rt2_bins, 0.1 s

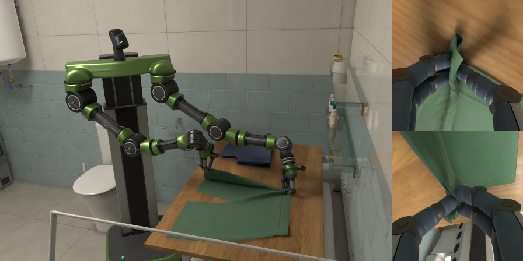R 389 372 101, -18 11 -98, 59 -78 -19, 0, tips 0 -9 144, 12 6 146, -12 5 146. L 605 716 18, 0 0 -100, 100 -4 0, 2, tips 0 5 145, 12 -14 146, -12 -14 146. Base. Camera 1908 -27 909, -91 21 -35, 24 97 -5

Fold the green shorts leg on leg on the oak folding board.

0 130 127 130 128 128 128 255 128 128 128 128 128 128 128 128 128 129 127 130 128 128 128 255 128 128 128 128 128 128 128 128 128 128 128 128
